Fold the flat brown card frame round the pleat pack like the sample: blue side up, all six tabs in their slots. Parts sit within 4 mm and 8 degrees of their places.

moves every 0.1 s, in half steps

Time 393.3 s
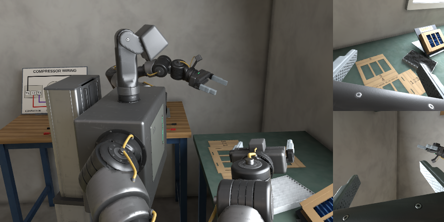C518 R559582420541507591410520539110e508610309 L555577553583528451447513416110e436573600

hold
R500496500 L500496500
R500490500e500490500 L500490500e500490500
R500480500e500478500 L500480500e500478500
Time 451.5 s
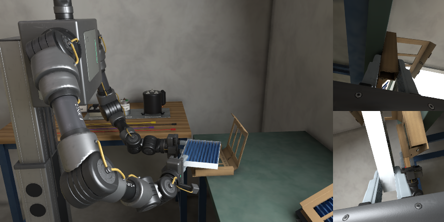C518 R513632496540500592500600500021e452590394 L529648556598499482499400499029e423616606

R507520547498470500500
R509518545500470500500
R510514541500474500500
R512514537500480500500
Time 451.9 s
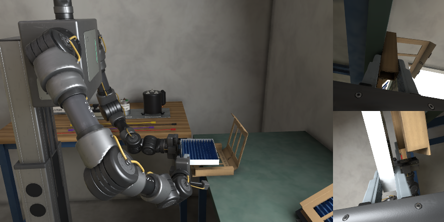C518 R514636506518500598500600500021e463591402 L529648556598499482499400499029e423616606

R511512531500488500500
R510512527
R507508517
hold
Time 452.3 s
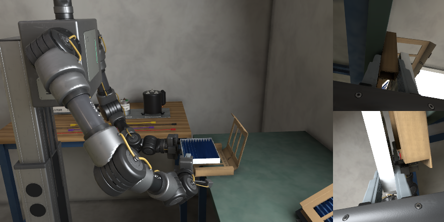C518 R516638510515500599500600500021e467592409 L529648556598499482499400499029e423616606

R502500500
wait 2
R501502504
R501506506
R501510504
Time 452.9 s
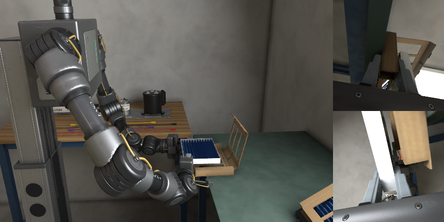C518 R516639511515500599500600500021e467593409 L529648556598499482499400499029e423616606

R500512502
R500518502
R500524502
R500528500
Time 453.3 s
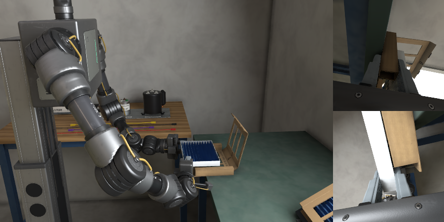C518 R516642511515500599500600500021e467595412 L529648556598499482499400499029e423616606

R502528500
R502526500
R502522500
R500516500
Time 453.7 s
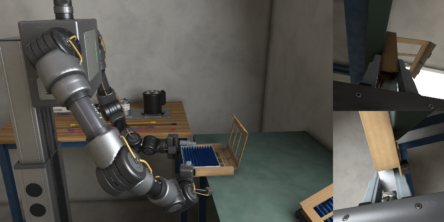C518 R517647511515500599500600500021e466597415 L529648556598499482499400499029e423616606

R500510500
R500504500
R500500500498500498525
hold
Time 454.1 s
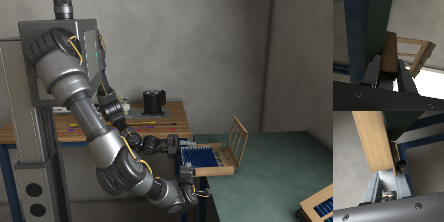C518 R516649511515500599500600500021e466597416 L529648556598499482499400499029e423616606

R502500500500500500500
hold
hold
hold
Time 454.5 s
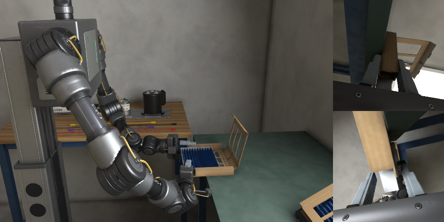C518 R517649511515500599500600500046e466597416 L529648556598499482499400499029e423616606

R496500503
R477500508500510500500e482504487
R458500517500522498500
R451500534500540500500
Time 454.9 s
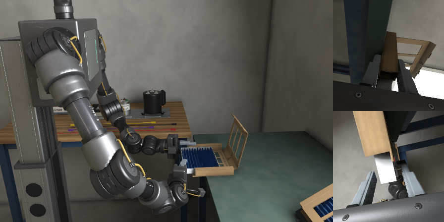C518 R511649513525500597501600500046e462598414 L529648556598499482499400499029e423616606

R459496549500556500500
R474480555500566500500
R488464554500568500500
R504466550502564500500e421556579
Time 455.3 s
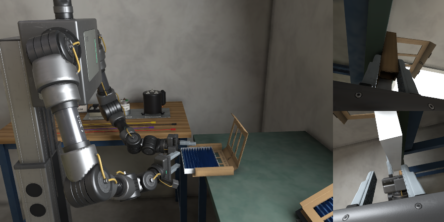C518 R506644524564500577501600499046e443609419 L529648556598499482499400499029e423616606

R517476542502560500500
R535488527500556500500
R547496513500552500500
R554500506500548500500
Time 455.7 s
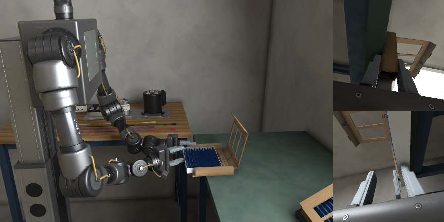C518 R513642529587500548500600500046e432618439 L529648556598499482499400499029e423616606

R553500504500542500500
R545498503500528500500
R531500501
R520500499
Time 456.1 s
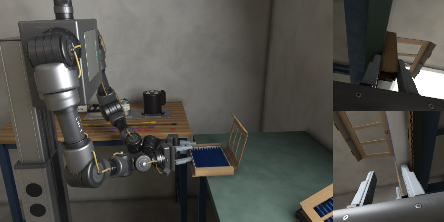C518 R521642529594500534500600499046e430619454 L529648556598499482499400499029e423616606

hold
R504500501
hold
hold
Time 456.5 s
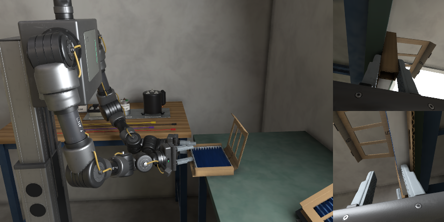C518 R522642529594500534500600500046e431619454 L529648556598499482499400499029e423616606

hold
R498486498496492499500
R493470497489484496504e525494441
R493456493463480484500e541488425
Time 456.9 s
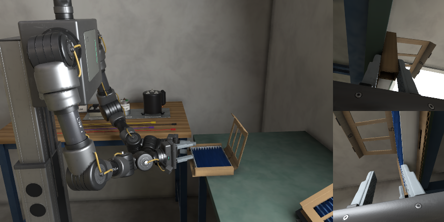C518 R521638529592500540503600494046e433619449 L529648556598499482499400499029e423616606

R497452492438480469507e551480425
R511448494423482459500e561474436
R526444498418484454504e572470444
R541444502415486451500e580464457
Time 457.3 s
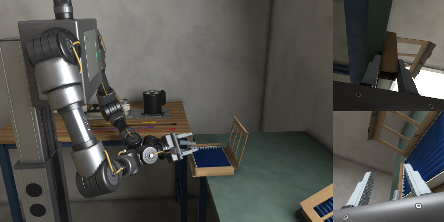C518 R524627528586499551533578446057e445614436 L529648556598499482499400499029e423616606

R549446502413488447504e586460464
R557448503412490445500e585456475
R561448505410492443504e586450478
R563450504403492450500e590438480
